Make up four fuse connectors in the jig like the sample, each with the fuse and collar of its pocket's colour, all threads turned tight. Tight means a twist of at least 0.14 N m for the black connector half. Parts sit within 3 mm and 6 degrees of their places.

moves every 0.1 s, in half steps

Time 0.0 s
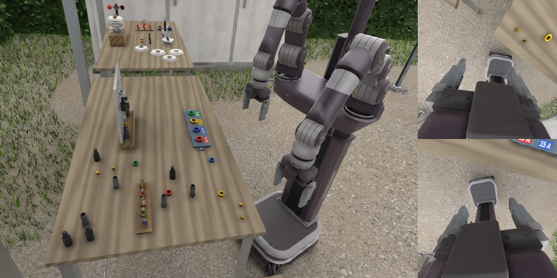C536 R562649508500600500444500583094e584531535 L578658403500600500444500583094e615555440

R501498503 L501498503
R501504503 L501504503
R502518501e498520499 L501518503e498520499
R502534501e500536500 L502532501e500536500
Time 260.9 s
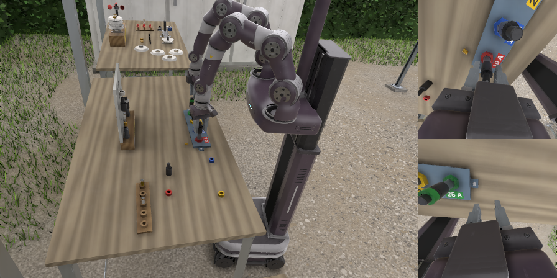C536 R497682604500600499454500589034e527563595 L508684520500600500587500550035e531562508

L501500498502396501500
L501500498500396500500
L503498499500396500500
L503498499500396500500
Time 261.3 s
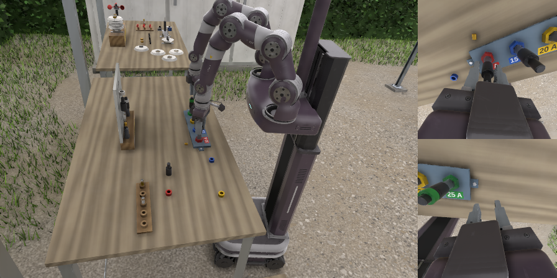C536 R497682604500600499454500589034e527563595 L508684520500600500527500596035e531562508

L501498498502396501500
L501498498502396501500
L501498498501396498500
L503498499501396498500
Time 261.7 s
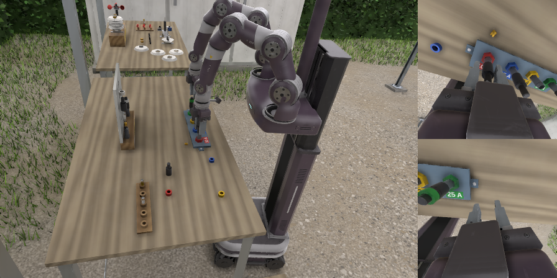C536 R497682604500600499454500589034e527563595 L508684520500600500443500582035e531562508

L503500499502396501500
L503500499502396501500
L501498498500396500500
L501498498500402500500
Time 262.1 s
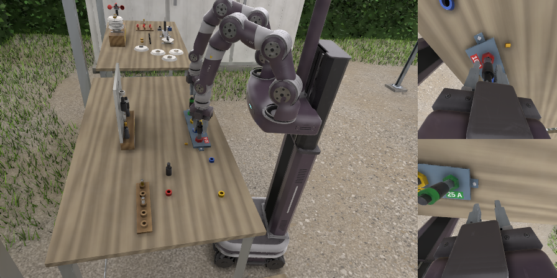C536 R497682604500600499454500589034e527563595 L508684520500600500404500529035e531562508

L501498498500438500500
hold
hold
hold
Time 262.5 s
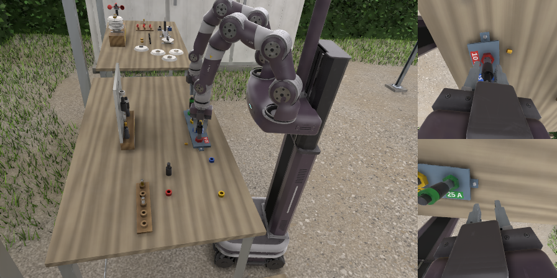C536 R497682604500600499454500589034e527563595 L508684520500600500401500511035e531562508

L503498499500522500465
L503498499500544500500
L504500498500572500500
L504500498500592500500
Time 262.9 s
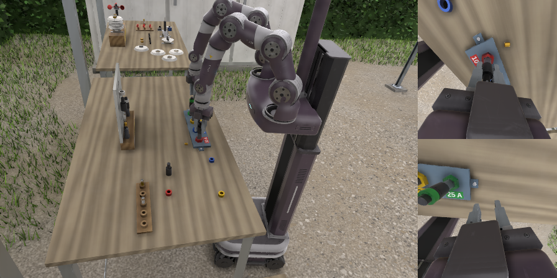C536 R497682604500600499454500589034e527563595 L508684520500600500413500549024e531562508

L503500499500602500500
L503500499500604500500
L504500498500602500500
L504500498500602500500
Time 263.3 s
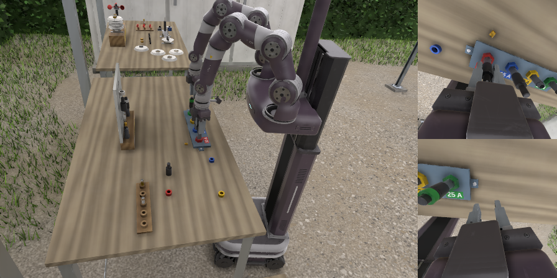C536 R497682604500600499454500589034e527563595 L507685520499600500471499596024e531562508

L504500498498604499500
L504500498498604499500
L505500499498604499500
L505500499498604499500
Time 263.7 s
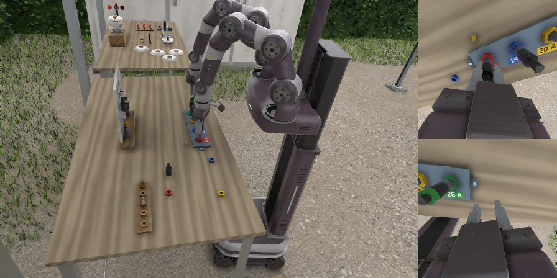C536 R497683604500600499454501589034e527563595 L507685520499600500546500589024e531562508

L505500496499604497500
L505500496499604497500
L505500496498602499500
L505500496497602501500
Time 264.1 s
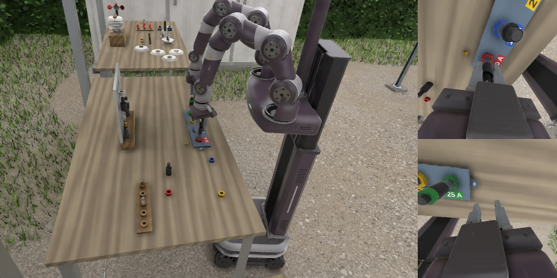C536 R497683605500600499454501589034e527563595 L507685520499600501597500523024e531562508

L505500496498604499500
L505500496498604499500
L505500496498604499500
L505500496497604501500
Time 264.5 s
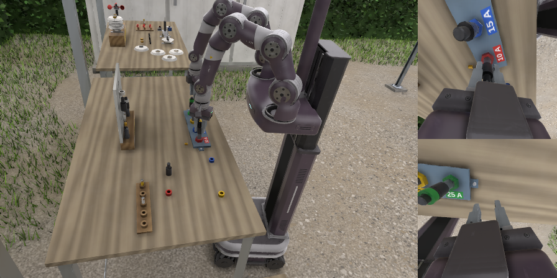C536 R497683604500600499454501589034e527563595 L508685520500600501590500456024e531562508

L503500495497604501500
L503500495498604499500
L503500495498602499500
L503500495497602501500
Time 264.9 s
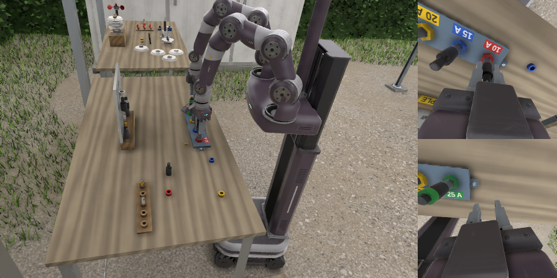C536 R497683605500600499454501589034e527563595 L508685520500600500535500406024e531562508

L503500495497604501500
L502500497499600502500
L505500496500564500500
L505500496498526499500
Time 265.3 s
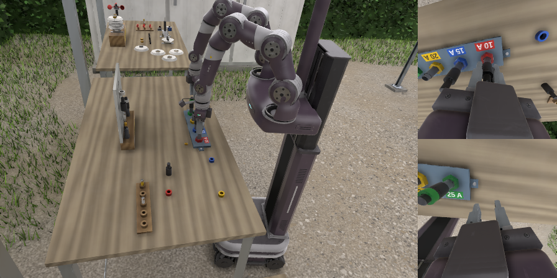C536 R497682605500600499454501589034e527563595 L508685520500600500480500402024e531562508

hold
hold
R501486498500484500500 L502500497500476500500
R502474497499468502500 L504500498500454500500
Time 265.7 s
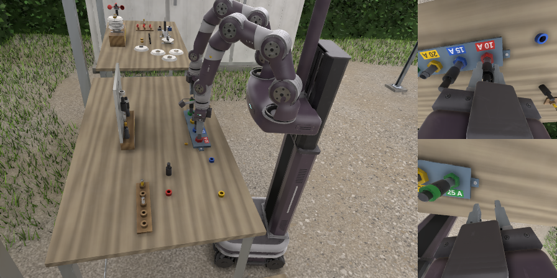C536 R497681605500600499447501585034e527562595 L508685520500600500491500400024e531562508

R500462488499462502500 L504500498500464500500
R500454477499464502500 L502500497500486500516
R497456461499464502500
R496464447499462502500
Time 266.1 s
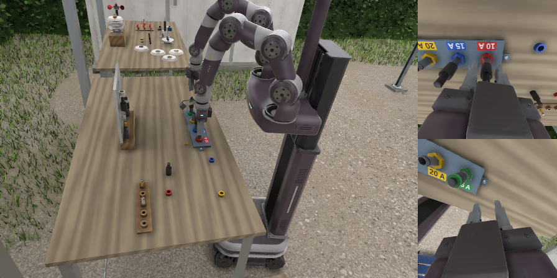C536 R496672598498600499426500567034e531556591 L508685520500600500502500400040e531562508

R495474437499462502500
R494484434497464501500 L501494498500498500506
R495490433497464501500 L503480499500490500500
R493494432497462501500 L503462499502482501500
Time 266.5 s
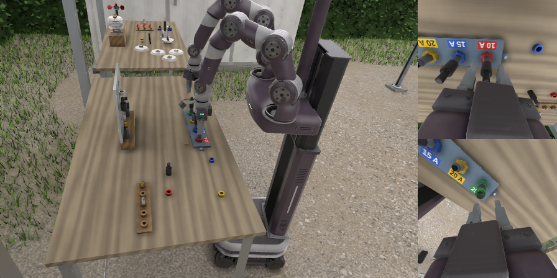C536 R494669584498600497410500543034e532553583 L508682520500600500506500400046e532561508

R494498430497462501500 L503440499502478501500
R496498431497464501500 L502422497500478500500
R495498433497464501500 L499412486498478499500
R493500432497462501500 L494414471499478497500
